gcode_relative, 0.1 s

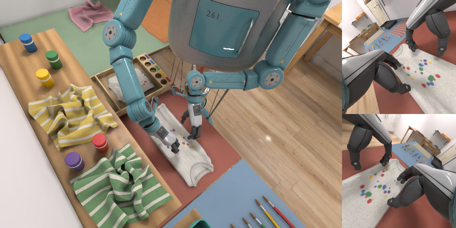R 439 -86 67, -16 7 -99, 43 90 0, 63, tips 15 8 124, 21 86 125, 4 86 125. L 356 -18 66, 10 -14 -98, -80 -60 0, 63, tips 15 -8 124, 21 -86 126, 4 -86 125. Base. Camera 794 -81 866, -52 -2 -85, -22 97 11

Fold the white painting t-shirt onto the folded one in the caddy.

T1 G91 G1 X0.2 Y-0.1 Z-3.9 A0.1 B-0.5 C0.0 S63.4
T2 G91 G1 X0.0 Y0.1 Z-4.6 A0.0 B0.0 C0.0 S63.6
